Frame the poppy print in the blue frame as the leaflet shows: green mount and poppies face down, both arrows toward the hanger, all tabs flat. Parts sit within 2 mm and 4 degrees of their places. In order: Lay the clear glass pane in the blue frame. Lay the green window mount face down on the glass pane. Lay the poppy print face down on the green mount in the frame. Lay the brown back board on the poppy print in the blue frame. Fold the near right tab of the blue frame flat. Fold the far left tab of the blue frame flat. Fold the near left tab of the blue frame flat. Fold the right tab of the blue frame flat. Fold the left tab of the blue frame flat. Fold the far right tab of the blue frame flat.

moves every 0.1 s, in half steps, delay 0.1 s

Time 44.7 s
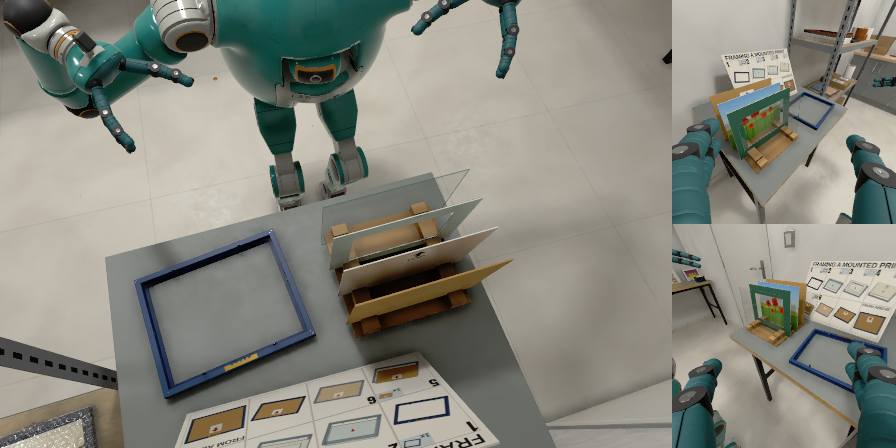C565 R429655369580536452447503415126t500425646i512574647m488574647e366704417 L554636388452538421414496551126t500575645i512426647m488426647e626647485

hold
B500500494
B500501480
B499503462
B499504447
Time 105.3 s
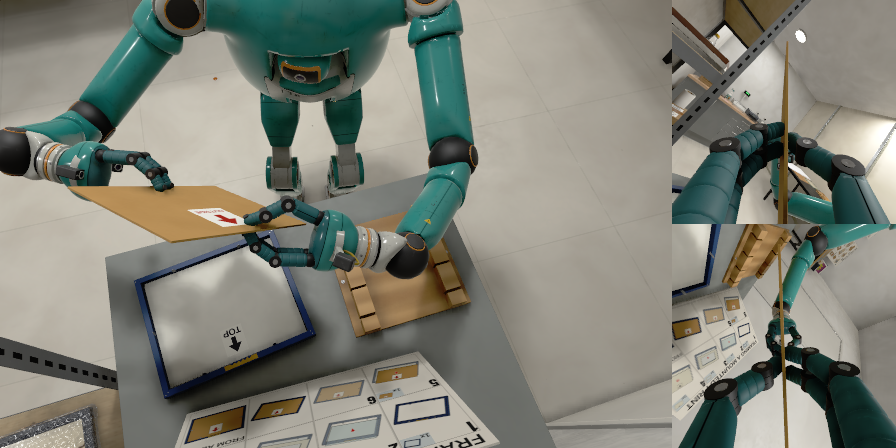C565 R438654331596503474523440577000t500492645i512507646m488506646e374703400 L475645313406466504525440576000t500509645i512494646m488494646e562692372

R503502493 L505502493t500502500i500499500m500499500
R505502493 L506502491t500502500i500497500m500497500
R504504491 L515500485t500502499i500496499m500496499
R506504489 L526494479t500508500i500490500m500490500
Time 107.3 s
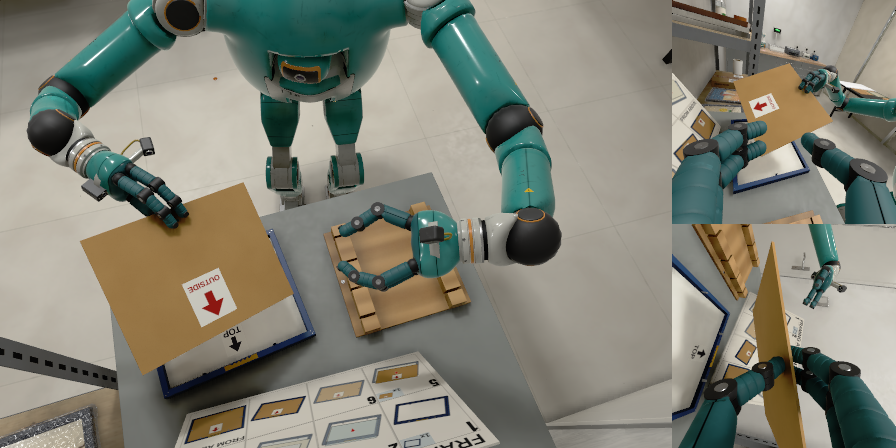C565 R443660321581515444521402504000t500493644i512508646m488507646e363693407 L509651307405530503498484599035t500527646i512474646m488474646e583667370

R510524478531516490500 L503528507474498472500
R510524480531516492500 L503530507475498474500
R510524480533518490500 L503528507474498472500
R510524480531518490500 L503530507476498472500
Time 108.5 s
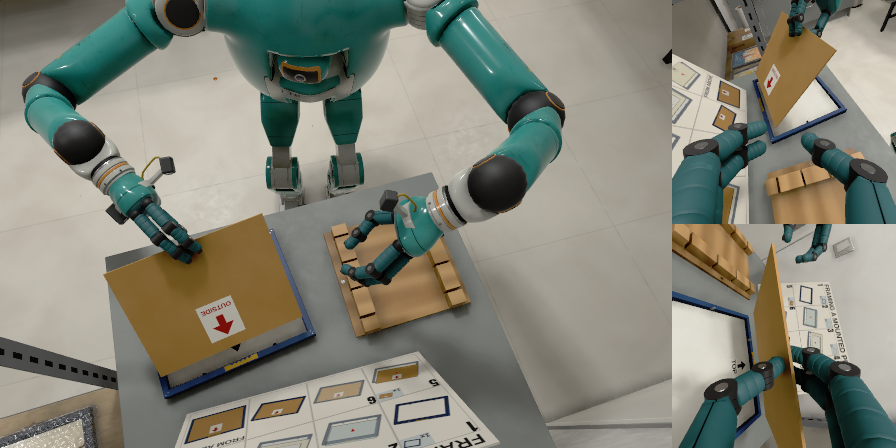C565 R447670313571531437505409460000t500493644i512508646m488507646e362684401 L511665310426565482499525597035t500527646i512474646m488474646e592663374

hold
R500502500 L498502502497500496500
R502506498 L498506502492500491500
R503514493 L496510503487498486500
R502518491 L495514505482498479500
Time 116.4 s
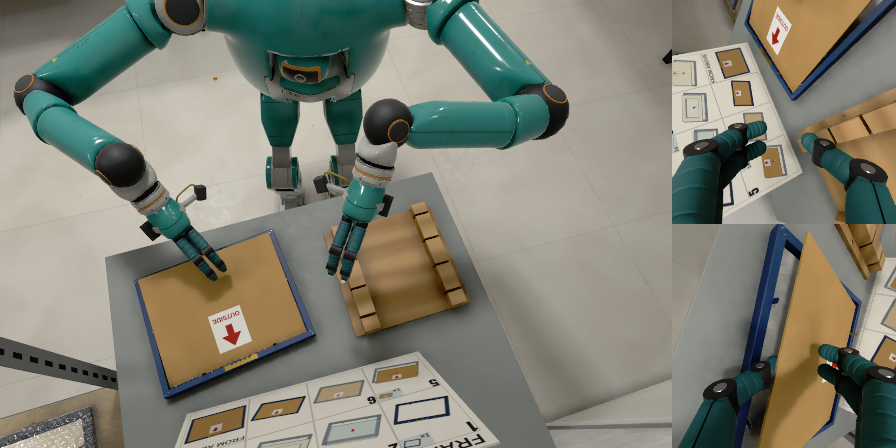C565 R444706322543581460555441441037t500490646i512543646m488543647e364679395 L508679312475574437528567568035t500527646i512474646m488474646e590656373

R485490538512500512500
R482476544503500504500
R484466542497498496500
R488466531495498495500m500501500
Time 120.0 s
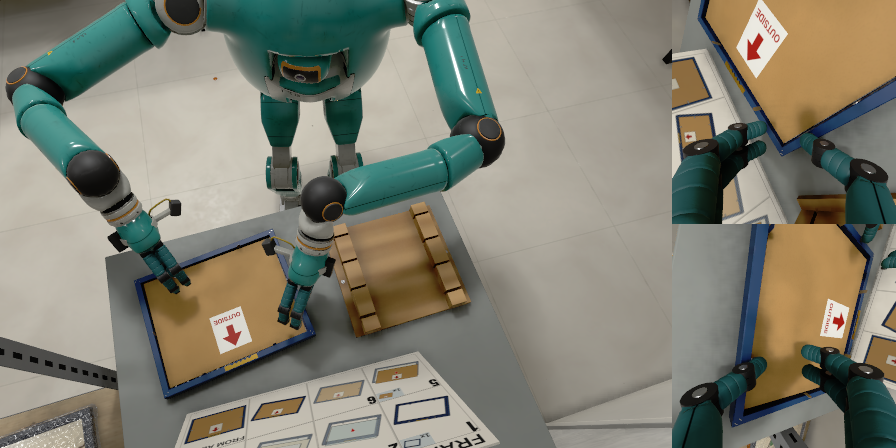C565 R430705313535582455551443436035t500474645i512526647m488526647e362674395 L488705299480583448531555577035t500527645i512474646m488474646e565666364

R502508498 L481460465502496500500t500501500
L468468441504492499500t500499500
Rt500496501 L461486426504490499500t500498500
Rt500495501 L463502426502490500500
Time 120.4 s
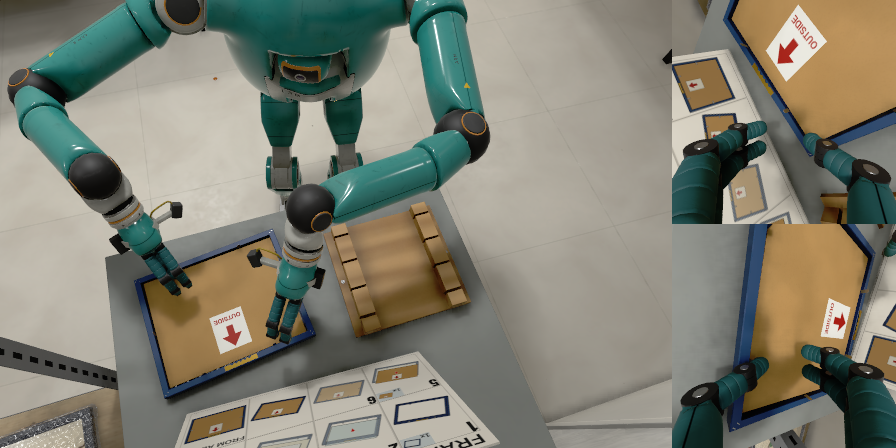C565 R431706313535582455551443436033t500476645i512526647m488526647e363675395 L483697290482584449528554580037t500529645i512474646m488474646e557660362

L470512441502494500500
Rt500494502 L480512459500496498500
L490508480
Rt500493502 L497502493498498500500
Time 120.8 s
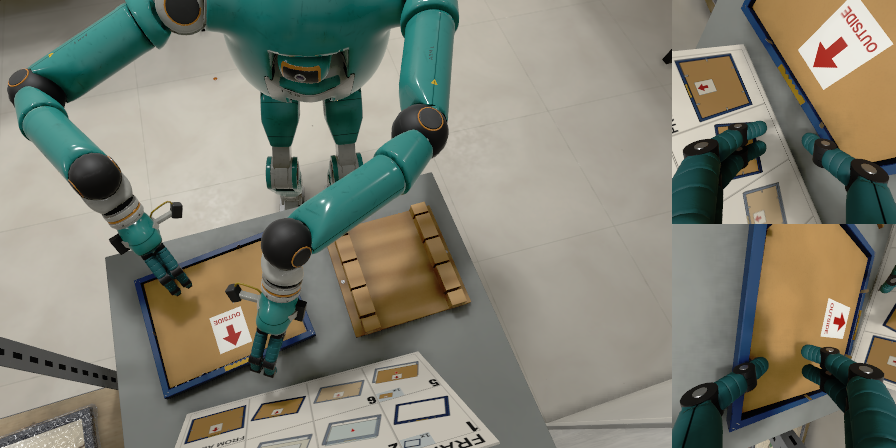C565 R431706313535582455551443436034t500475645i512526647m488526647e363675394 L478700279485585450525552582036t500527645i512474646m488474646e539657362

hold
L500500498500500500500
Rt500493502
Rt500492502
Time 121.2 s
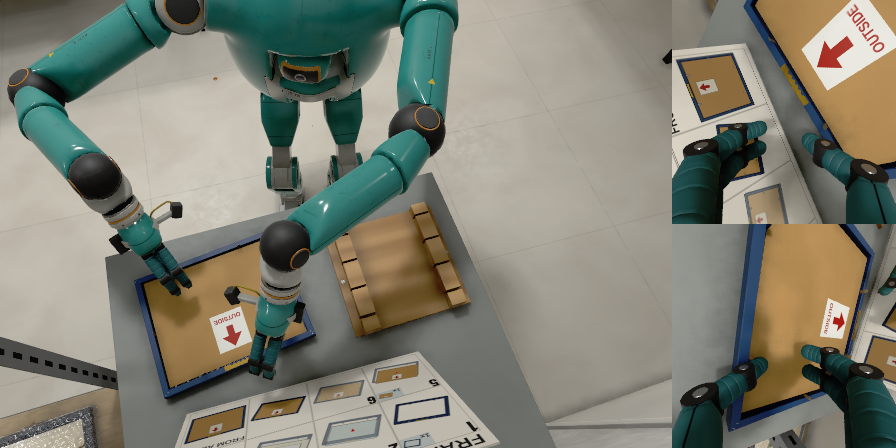C565 R431706313535582455551443436034t500475645i512526647m488526647e363675394 L478700278485585450525552582036t500527645i512474646m488474646e537657362

L498502500
Rt500492502 L498508502
L497514507
Rt500491502 L496518509
L494518511
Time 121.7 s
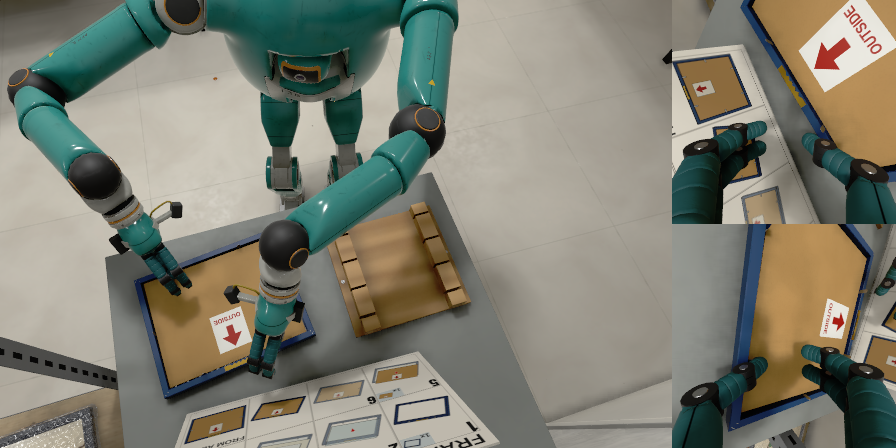C565 R431705313535582455551443436035t500474645i512526647m488526647e363675394 L477701279485585450525552582036t500527645i512474646m488474646e538658362

L493516516
L495514515
Rt500491502 L494516513
R498504500 L494518511t500505501
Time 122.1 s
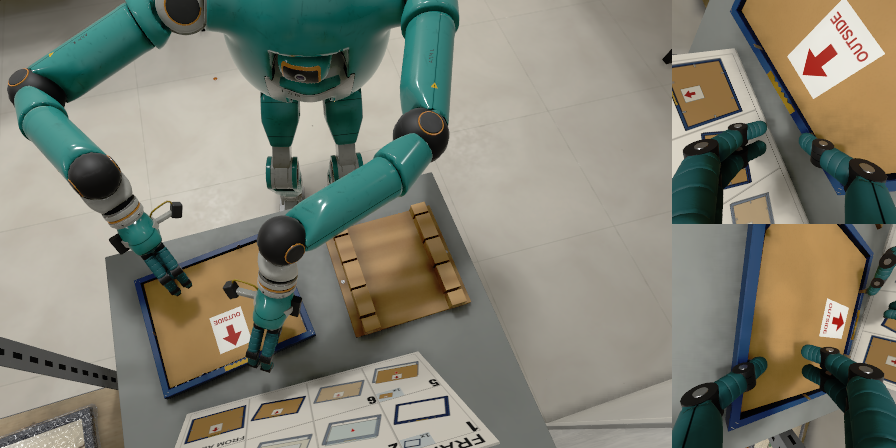C565 R431705313535582455551443436035t500474645i512526647m488526647e363675394 L476704282485585449525553581032t500523644i512474646m488474646e540660362

R500486502t500490502 L495520507
R505468505t500491501 L498518502t500507502
R528460517500498500500 L500512502
R551462533t500504499
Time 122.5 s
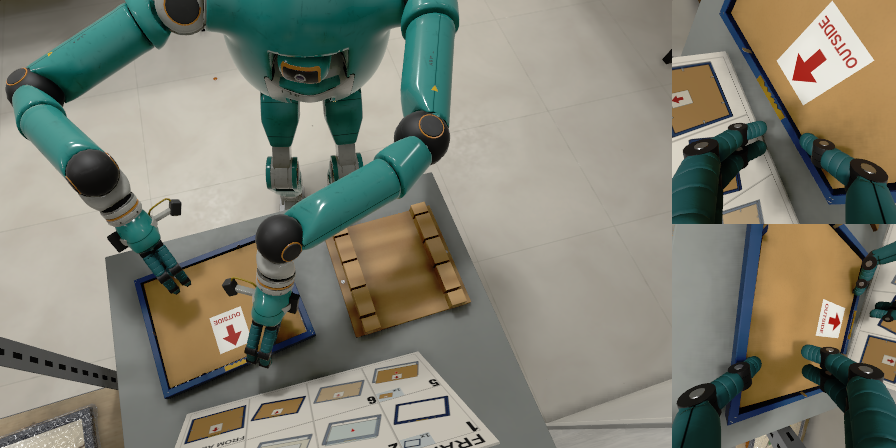C565 R431702313535582455551443436043t500466647i512526647m488526647e363674394 L475707283485585450525552582034t500525645i512474646m488474646e540661362

R570474544500496500500t500507499 Lt500507502
R579486548500496500500t500507499 L500506500
R581500548500496500500 Lt500508502
R574512545500496500500 Lt500508502
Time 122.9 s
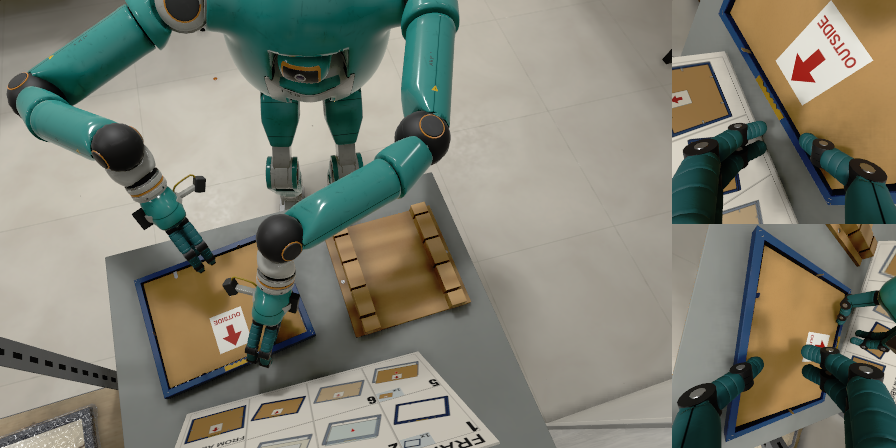C565 R445696322536582456553443437038t500471646i512526647m488526647e366673389 L475707284485585449525553581034t500525645i512474646m488474646e541662362

R558514536502496500500 Lt500509502
R543510524
R523506512500498500500 Lt500510502
hold
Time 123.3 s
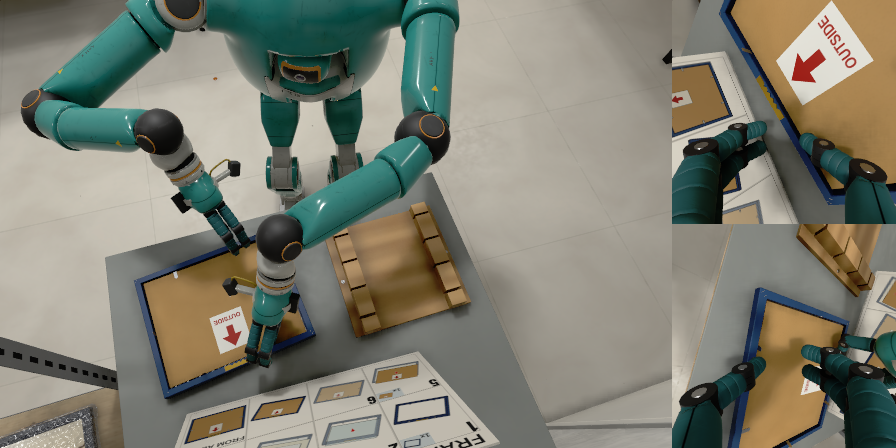C565 R458698330537582457554443438037t500473646i512526647m488526647e372677383 L475707284485585449525553581034t500525645i512474646m488474646e541661362

Lt500510502
Lt500511502
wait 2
R500508500 Lt500511502
R502516500
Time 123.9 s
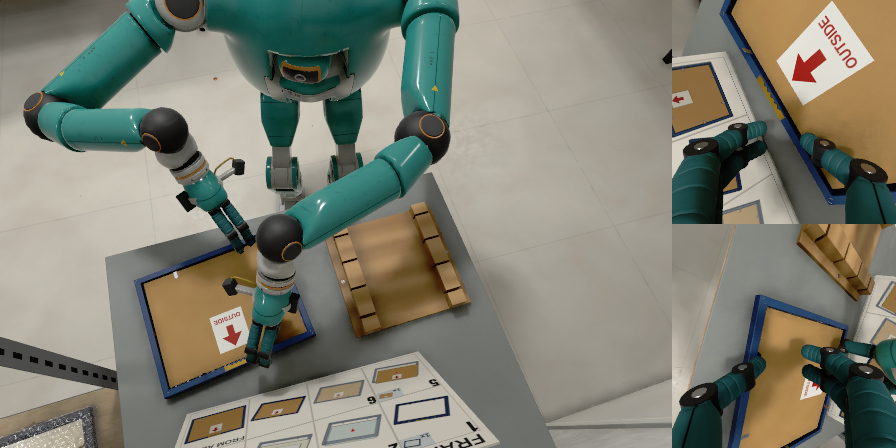C565 R459699331538582457555443439037t500473646i512526647m488526647e372677383 L475706284485585449525553581035t500526645i512474646m488474646e541661362

R505520495 Lt500512502
R506518491
R508514486
R507510482
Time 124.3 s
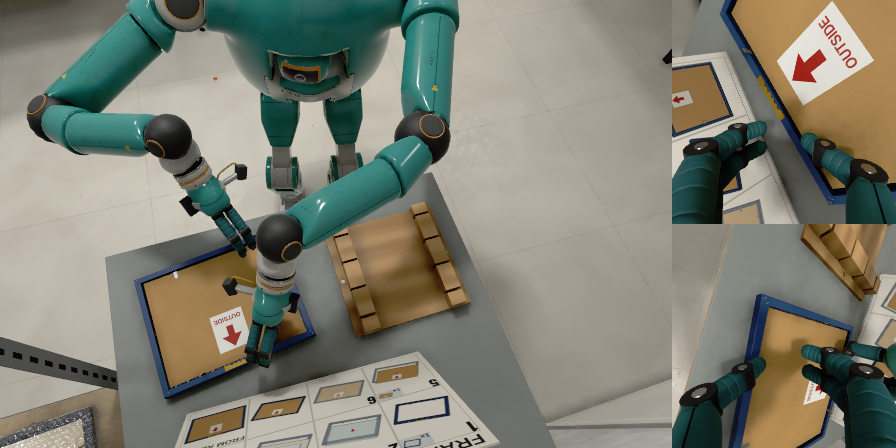C565 R460702330538582457555443439037t500473646i512526647m488526647e373679383 L475706284485585449525553581035t500526645i512474646m488474646e541661362

R507510482 Lt500512502
R505512485
R504514489
R503514493
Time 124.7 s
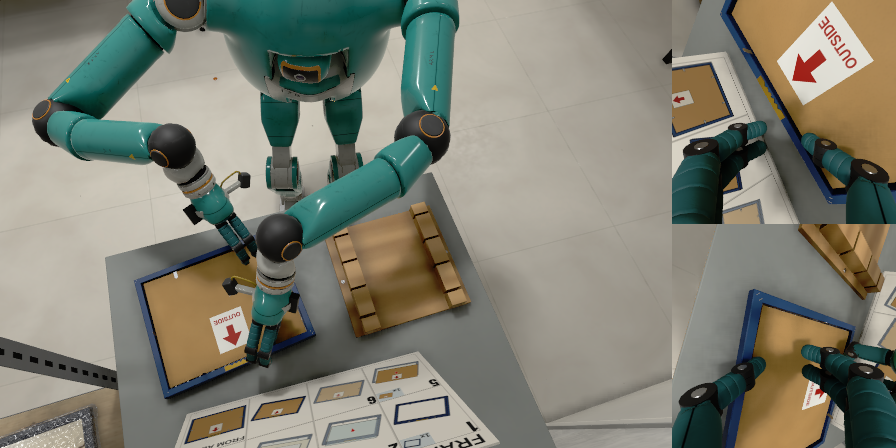C565 R461704327537582457555443439037t500472646i512526647m488526647e375681382 L475706284485585449525553581036t500527645i512474646m488474646e541661362

R502506498
R500496498
R497476494
R488458488
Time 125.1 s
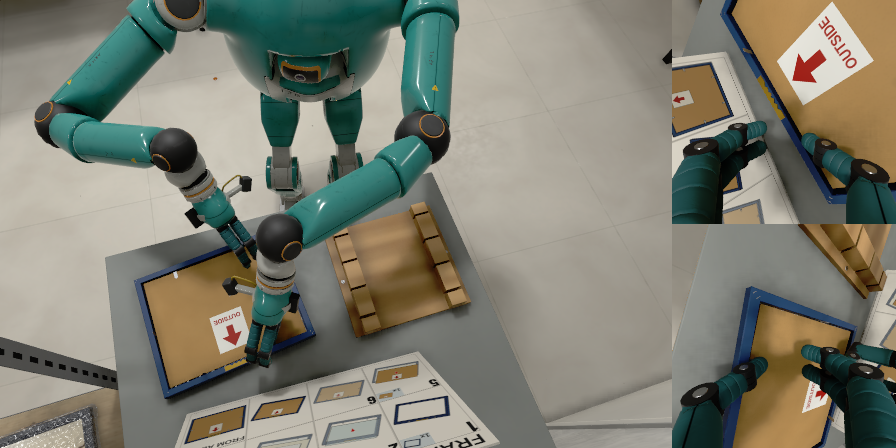C565 R461705326537582457555443439035t500474645i512526647m488526647e375681381 L475706284485585449525553581036t500527645i512474646m488474646e541661362

R467460466500502500500
R448474443 Lt500511502
R437484429500502500500
R432486423500502498500 Lt500510502
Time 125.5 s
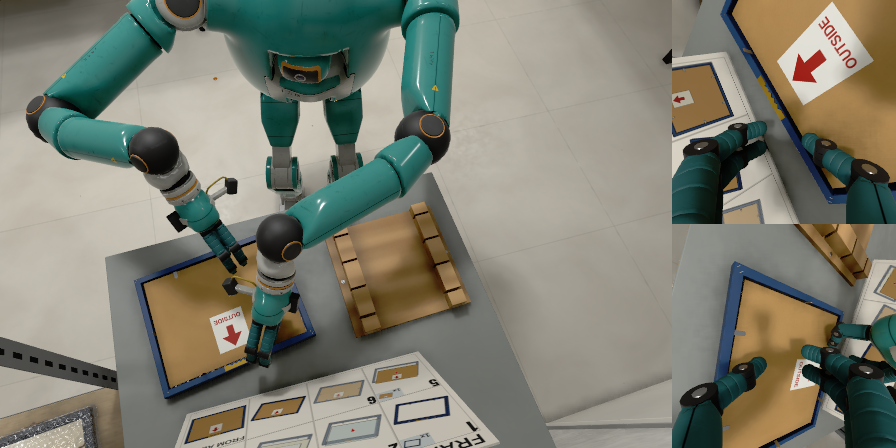C565 R455698319537582457554443438036t500473646i512526647m488526647e374676381 L475706284485585449525553581036t500527645i512474646m488474646e541661362

R433492425500502498500
R433498429500504500500
R438504431
R440508432 Lt500509502
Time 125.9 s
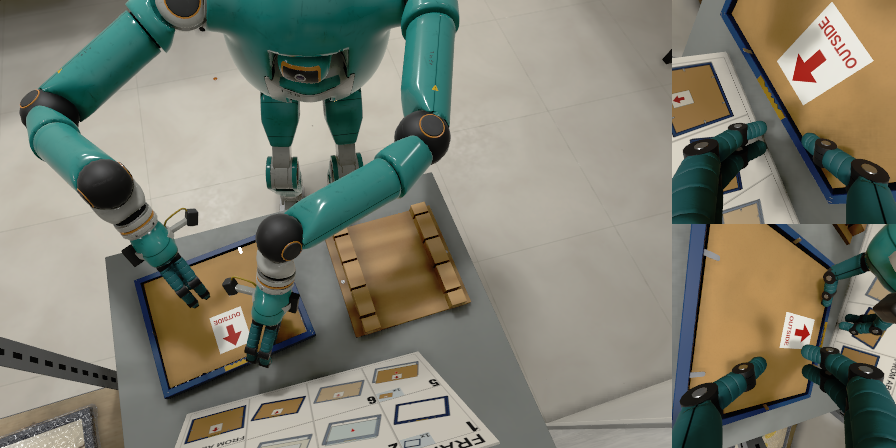C565 R440696303537582457553443437036t500473646i512526647m488526647e373674381 L475706284485585449525553581036t500527645i512474646m488474646e541661362

R442512434498502500500
R443512436498504500500
R453508448
R466506464 Lt500509502
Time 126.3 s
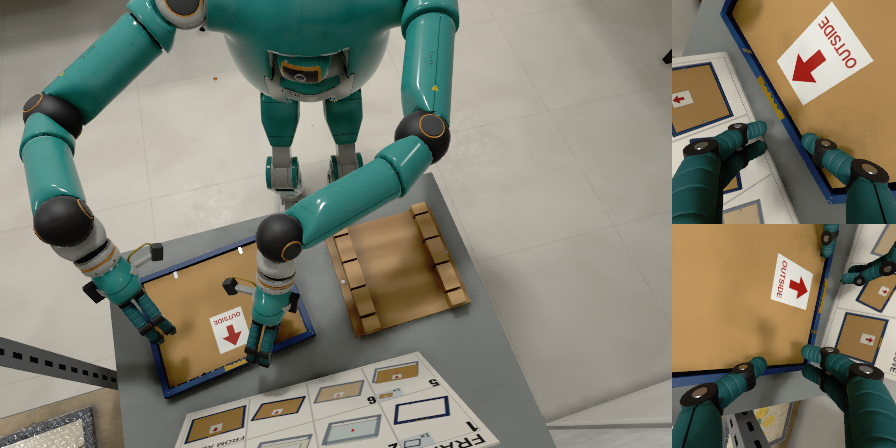C565 R428698289536582456552443436036t500473646i512526647m488526647e376674378 L475706284485585449525553581036t500527645i512474646m488474646e541661362

R484504481500502500500
Lt500508502
hold
R500500500
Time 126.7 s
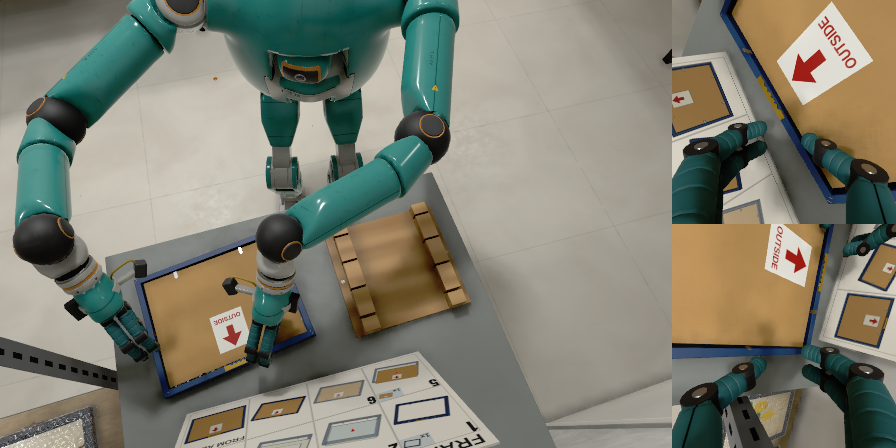C565 R423699284536582456551443436036t500473646i512526647m488526647e378673376 L475706284485585449525553581036t500527645i512474646m488474646e541661362

hold
R498508500
R498516500498500502500
R500520502
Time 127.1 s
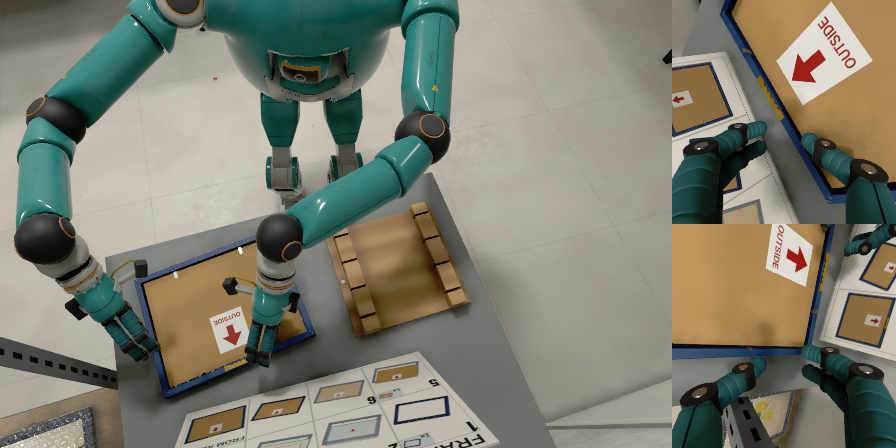C565 R423700284535582455551443436036t500473646i512526647m488526647e377674377 L475706284485585450525553581036t500527645i512474646m488474646e541661362

R507522503
R513518504
R515512505
R518510507 Lt500508501
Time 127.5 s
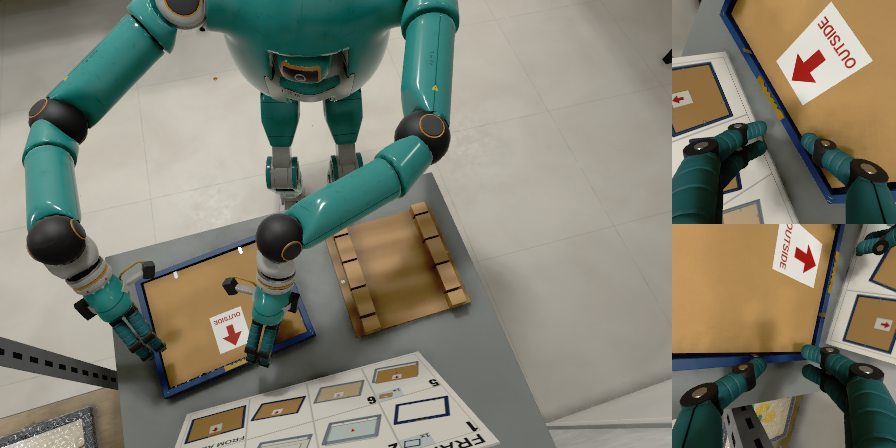C565 R425703285535582455552443436036t500473645i512526647m488526647e377676378 L475706284485585450525553581036t500527645i512474646m488474646e541661362

R518512507 L500508500
R513514506 L500496498
R509516502t500499500 L502480500
R504512501 L507466517500502500500t500505501
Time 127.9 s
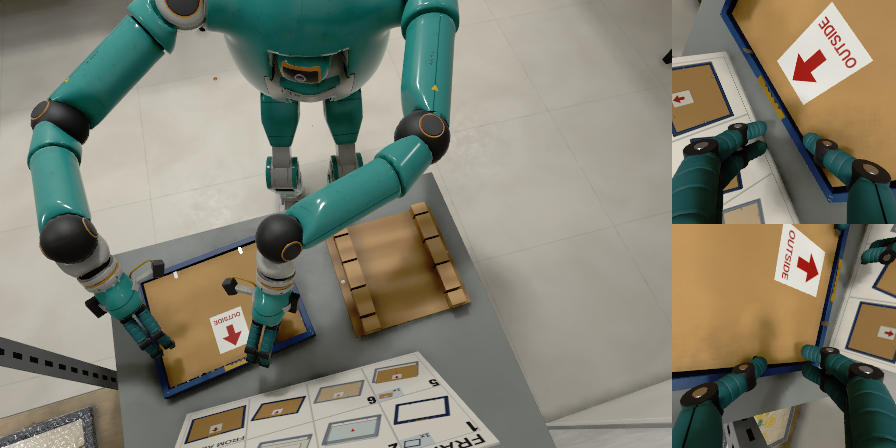C565 R428705286535582455552443436035t500474645i512526647m488526647e377677378 L475705284486585450525552582040t500531646i512474646m488474646e540661362

Rt500497501 L511456537t500497500
Rt500496501 L520466563498506500500t500494499
Rt500495501 L525480585498508500500e580510501
R500506500 L528500590498508500500
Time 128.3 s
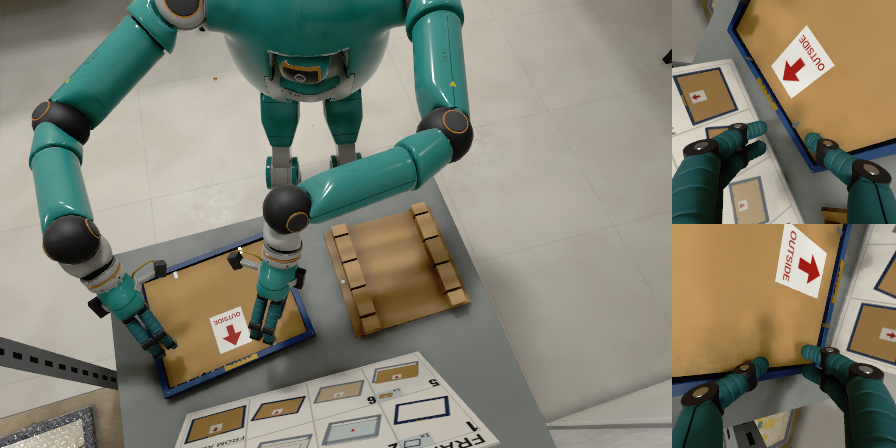C565 R428706286535582455552443436034t500476645i512526647m488526647e377677378 L478698294484585449527553580038t500529646i512474646m488474646e549658361

Rt500494502 L524510583498508502500
L519514566t500499500
Rt500493502 L513512546500504500500
L507508525
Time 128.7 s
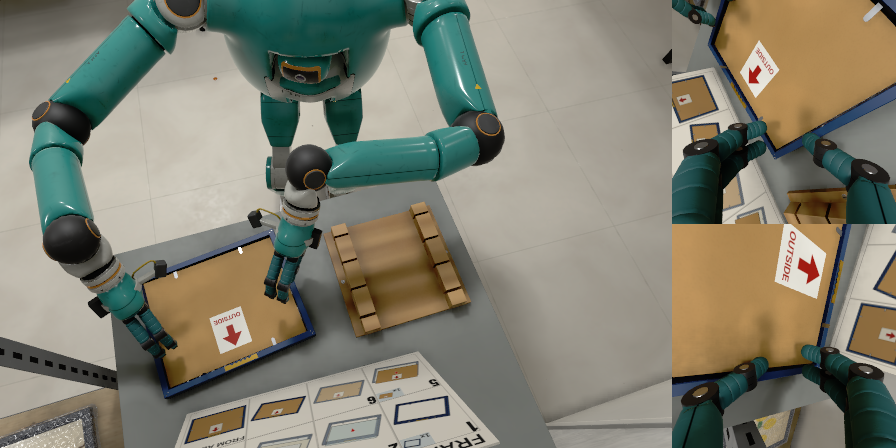C565 R428706286535582455552443436034t500475645i512526647m488526647e377678378 L483699310480583448530555578037t500528645i512474646m488474646e564662363

hold
Rt500492502
hold
L498502498
Rt500491501 L500508498
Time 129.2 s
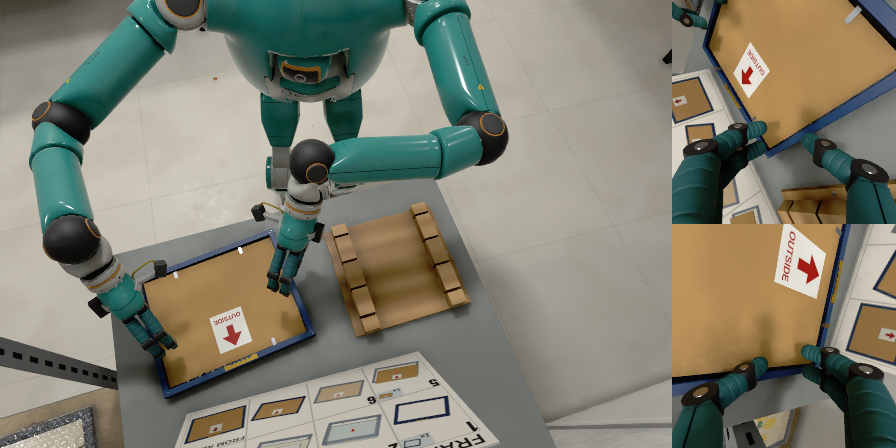C565 R428706286535582455552443436034t500475645i512526647m488526647e377678378 L483700312480583449531555578036t500527645i512474646m488474646e566663363

L500516498
L495520497
Rt500491502 L491518496
Rt500491502 L486514492
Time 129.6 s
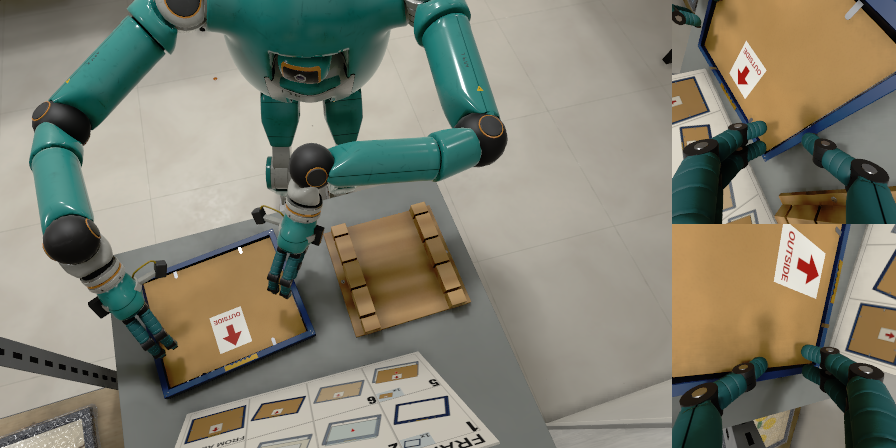C565 R428706286535582454552443437035t500474645i512526647m488526647e377678378 L483702312480584449531555578036t500527645i512474646m488474646e565664363

L482510491
Rt500490502 L482508493
R498506502 L482510493
R498490500 L487514494
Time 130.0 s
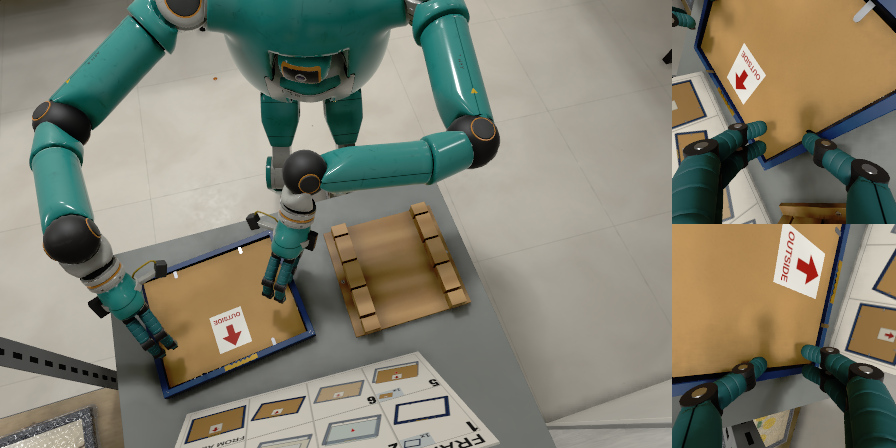C565 R428706286535582454552443437035t500474645i512526647m488526647e377678378 L480705310481584449531555578036t500527645i512474646m488474646e562665363

R500474498502502500500 L491514496
R515462483502506500500 L498510498
R536458465502510500500t500503500 L500508500t500502501
R557470446504514501500t500507499 Lt500503501
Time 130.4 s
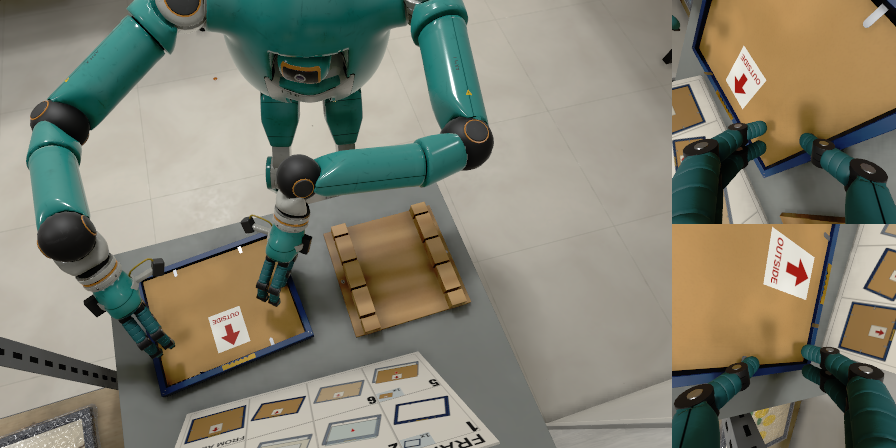C565 R429701285534582455550443435044t500465647i512526647m488526647e379675376 L478706309480584449531555578033t500524645i512474646m488474646e560666363

R567484434502520502500t500507499 Lt500504501
R571500433502520502500t500505499 Lt500505501
R564512439502518502500 Lt500506502
R550514452500516502500
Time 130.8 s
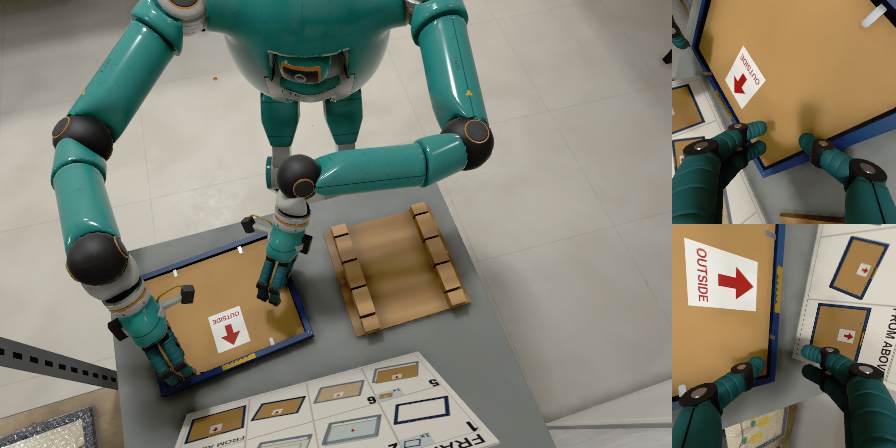C565 R443697272528584453542445428037t500472646i512526647m488526647e395671364 L478707310480584449531555578033t500524644i512474646m488474646e560666363

R536512466500512500500 Lt500507502
R519506482500506500500 Lt500507502
R507502493 Lt500508502
hold
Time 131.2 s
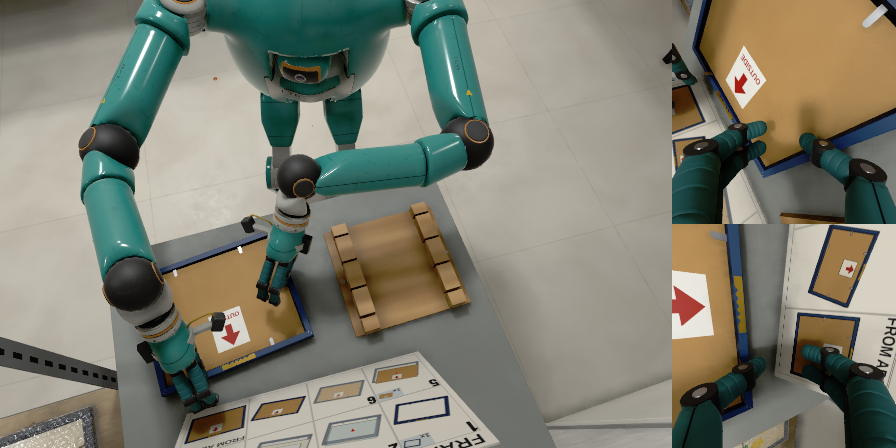C565 R451699265523584452537447424036t500473646i512526647m488526647e407669359 L478706309480584449531555578033t500524645i512474646m488474646e560666363

Lt500509502
hold
Lt500509502
R500502498 Lt500510502
hold
R500502498
Lt500511502
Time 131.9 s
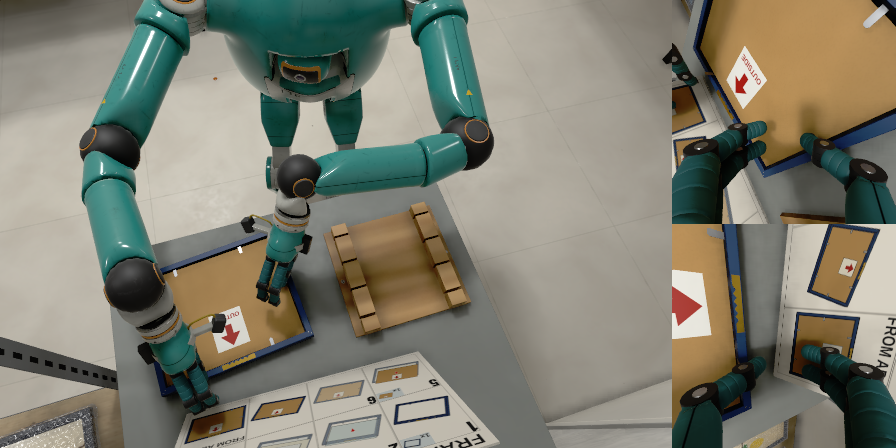C565 R451699265523584451537446424036t500473646i512526647m488526647e407669359 L478706309480583449531555577034t500526645i512474646m488474646e560666363

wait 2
R494502503500502500500
R491506506500504500500 Lt500511502
R490514510e481504508 Lt500512503
R490518512
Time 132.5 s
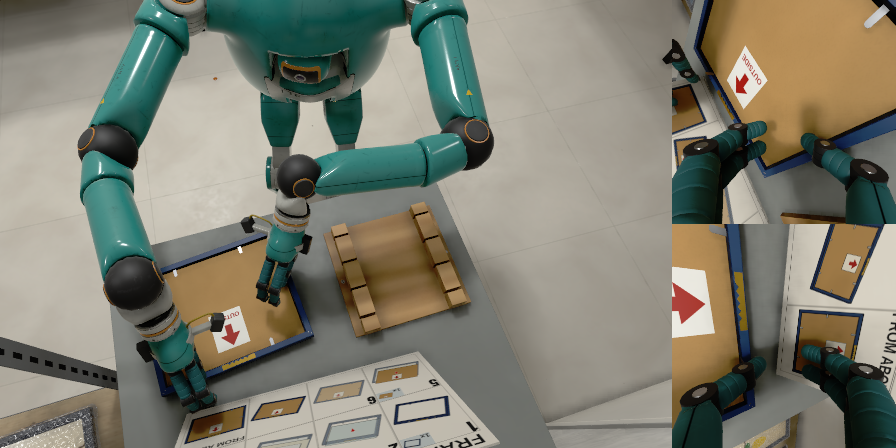C565 R450700266522584451535446424036t500473646i512526647m488526647e406670359 L478706309480583448531555577035t500526645i512474646m488474646e560666363

R490516514
R493516516
R494512513
R494516513t500496501
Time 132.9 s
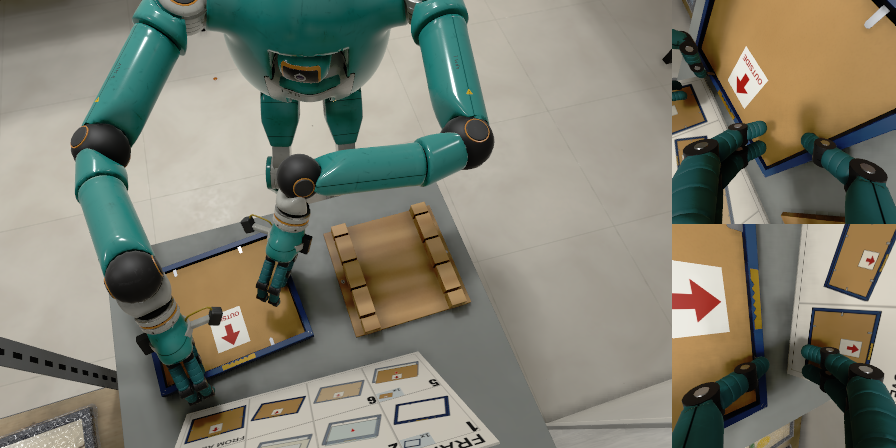C565 R448703269522584451535446424033t500477645i512526647m488526647e401672361 L478706309480583448531555577035t500527646i512474646m488474646e560665363

R496520509 Lt500512502
R497522507t500493501
R498518502t500493501 L500504502
L500496502
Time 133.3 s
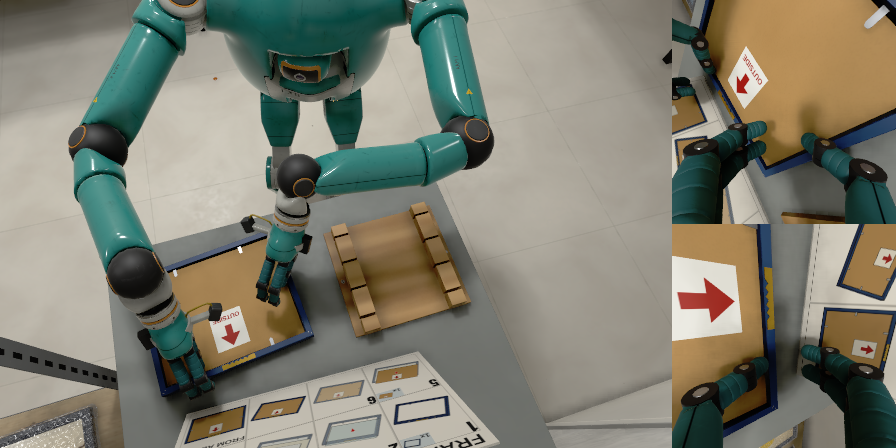C565 R447706271522584451535446424034t500475645i512526647m488526647e399674363 L478706309480583448531555577036t500527646i512474646m488474646e560665363

R500490498 L500478502500502500500t500511501
R499474496t500494502 L500466502500504500500
R501464496 L500468502t500501499
R502470498t500501500 L502484502t500492499
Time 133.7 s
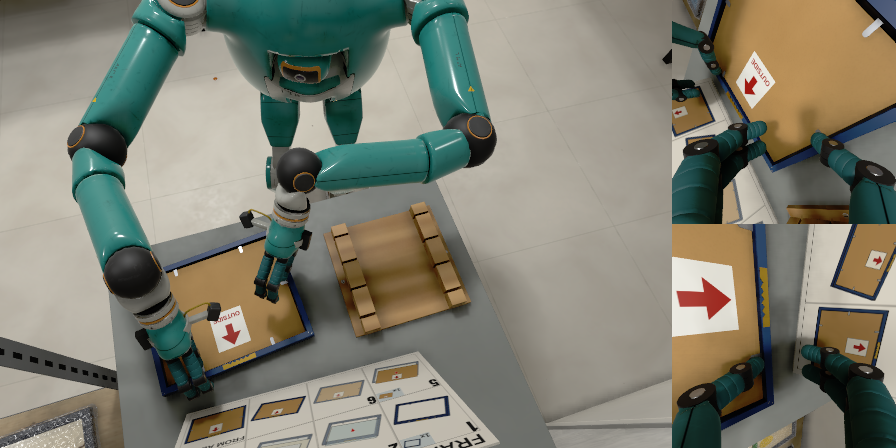C565 R447702270522584451535446423039t500470646i512526647m488526647e399673363 L478701310479583449532555577046t500537647i512474646m488474646e561663362

R500482498t500503499 Lt500491499
Rt500503499 L500498498t500493499
Lt500496499
R500500500t500501500
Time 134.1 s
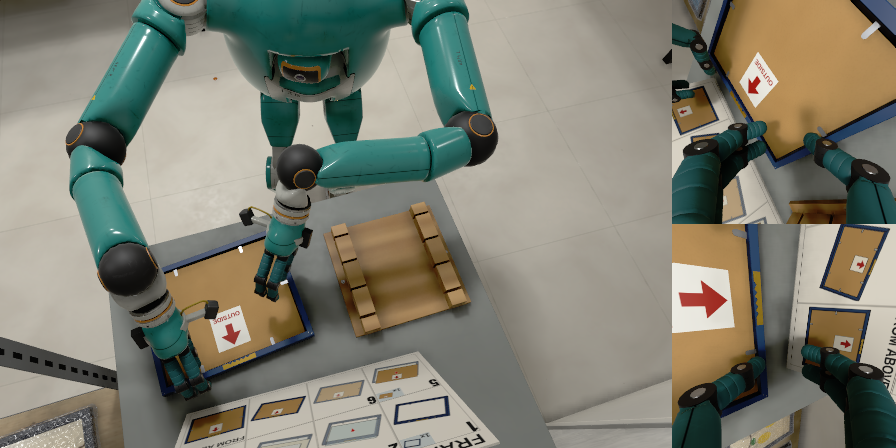C565 R447699270522584451535446424037t500472645i512526647m488526647e400671362 L478699310479583449532555577038t500529646i512474646m488474646e561662362

R500498502t500496500i500505500m500504500 L500500502t500504500i500495500m500495500
R496492509t500488500i500513500m500513500 L505492505t500513500i500487500m500487500
R489484518498498500500 L512478510498500500500t500512500e513500502
R483470536496496499500t500492500 L524458520494502503500e531492504
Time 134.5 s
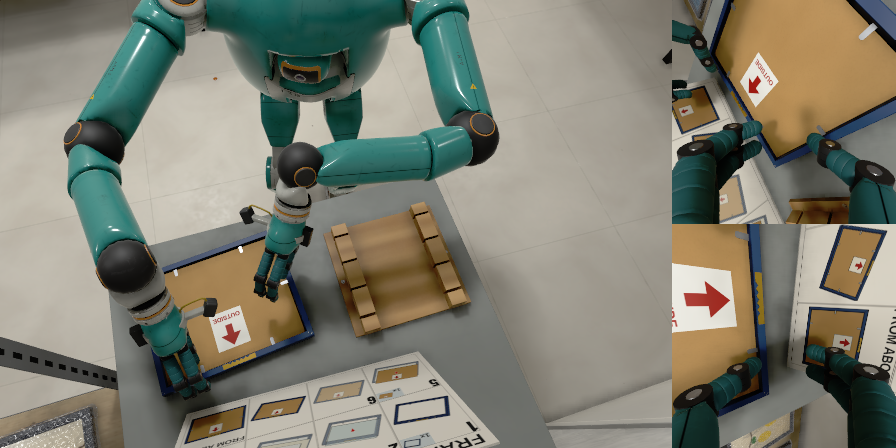C565 R446698271522584451535446424051t500465646i512533647m488533647e399671362 L479698310479583449532555577052t500535646i512467647m488466646e561661362

R475456552495494497500 L534446530491502504500
R467448563493494497500 L546442538489502504500
R465452570493492497500 L553452545489502504500
R464462576493492497500 L548468540491502506500
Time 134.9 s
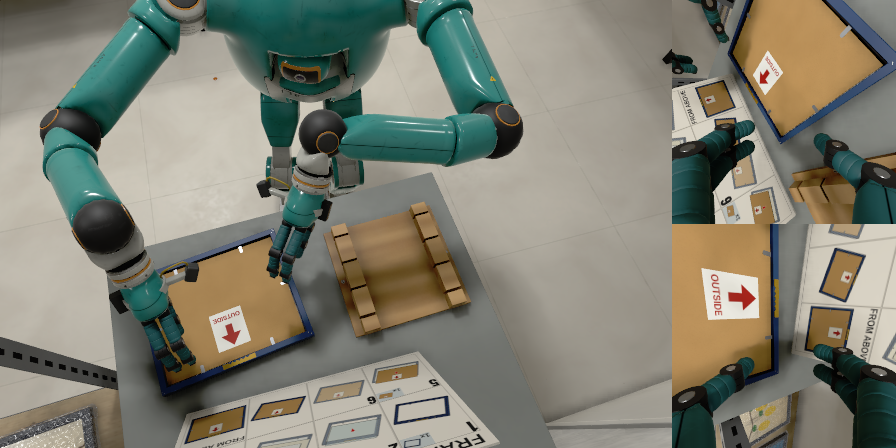C565 R441688282526581448537442428062t500460646i512538647m488539647e388670368 L487687317476579443532562572062t500540645i512462646m488461646e570658364

R461470581493490495500 L536482530493500503500
R459474581493490495500e426488571 L520492517496500501500
R462478577495492497500e432480572 L505498505498500500500
R473484558495494497500
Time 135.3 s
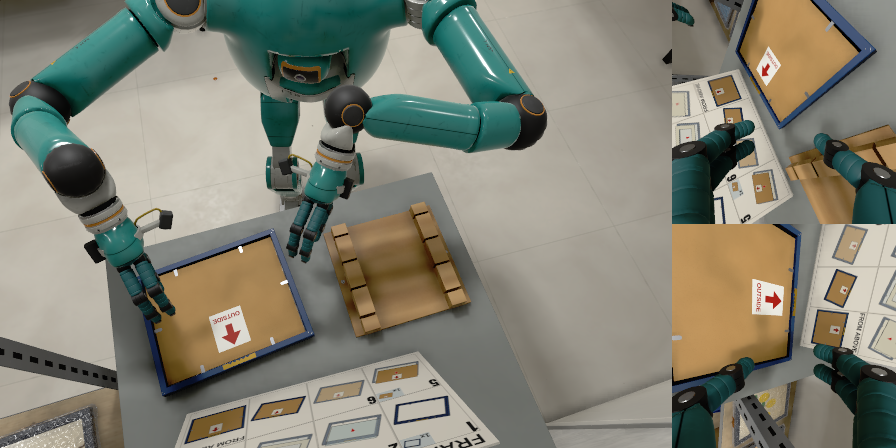C565 R432681299532577445540436434062t500460646i512539647m488539647e372669381 L493683323474575439530566569062t500540645i512462646m488461646e580657368

R483492536497494496500
R491496518
hold
hold
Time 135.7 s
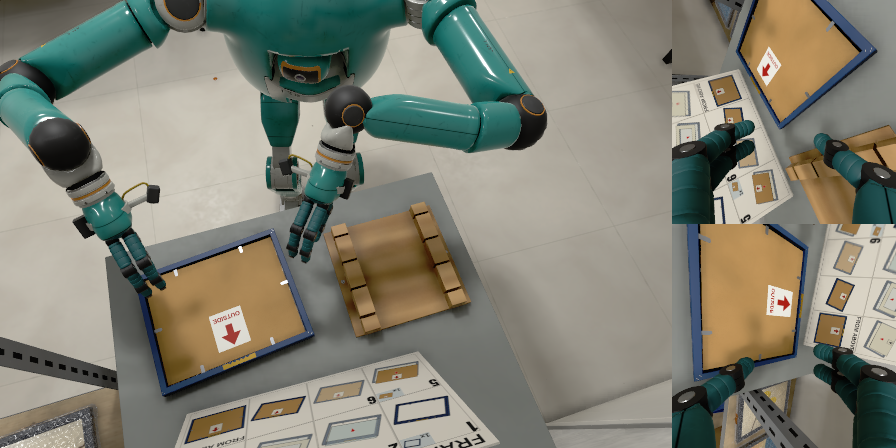C565 R429680306535576444541434437062t500460646i512539647m488539647e364666390 L493683322474575439530566569062t500540645i512462646m488461646e580657368

hold
hold
hold
hold
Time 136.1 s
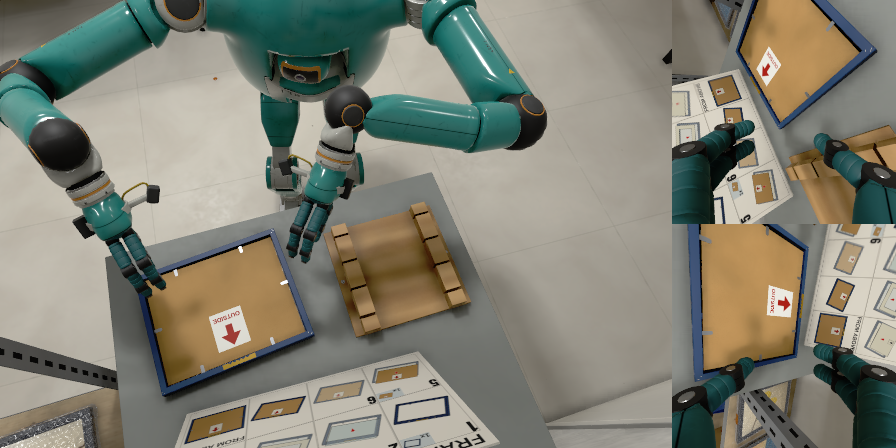C565 R429680306535576445541435436062t500460646i512539647m488539647e364666390 L493683322474575439530566569062t500540645i512462646m488461646e580657368

hold
hold
hold
hold
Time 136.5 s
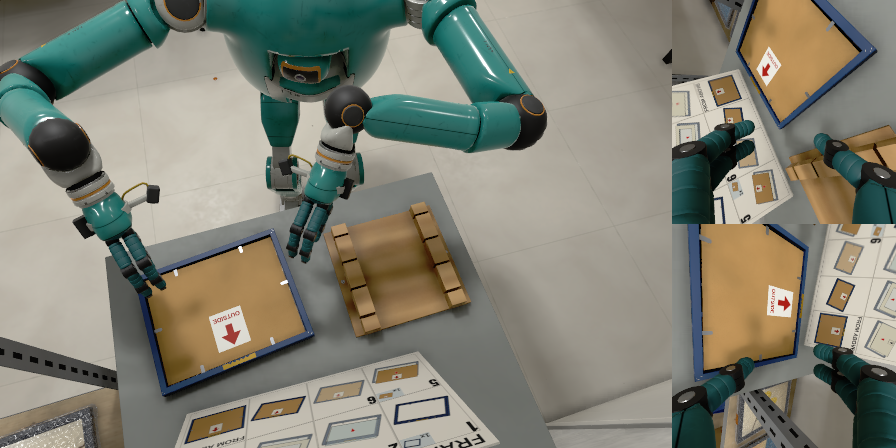C565 R429680306535576445541435436062t500460646i512539647m488539647e364666390 L493683322474575439530566569062t500540645i512462646m488461646e580657368

done
